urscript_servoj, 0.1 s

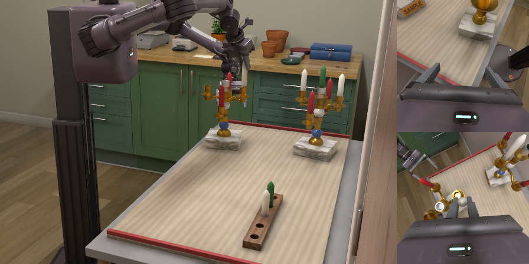R joints 114 15 -102 89 -56 11 -61, 552 94 357, 30 40 -87, 80 -60 -1, 20. L joints 80 65 -110 66 -49 50 -163, 503 381 107, 10 -68 -72, -99 -14 -1, 110. Torso joints 756. Base. Camera 536 -1679 729, -8 94 -34, 100 9 1
servoj([1.9951, 0.2593, -1.7747, 1.5613, -0.9836, 0.1906, -1.0658]) # right
rq_move(209) # right
servoj([1.4006, 1.1428, -1.9211, 1.1579, -0.8565, 0.8653, -2.8363]) # left
rq_move(0) # left
set_torso([0.756])
set_base([0.000, 0.000, 0.0000])

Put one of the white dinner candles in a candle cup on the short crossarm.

servoj([1.9820, 0.1710, -1.7652, 1.4953, -0.9826, 0.1792, -1.0427]) # right
rq_move(228) # right
servoj([1.4010, 1.1437, -1.9201, 1.1609, -0.8568, 0.8630, -2.8348]) # left
set_base([0.000, 0.000, 0.0003])
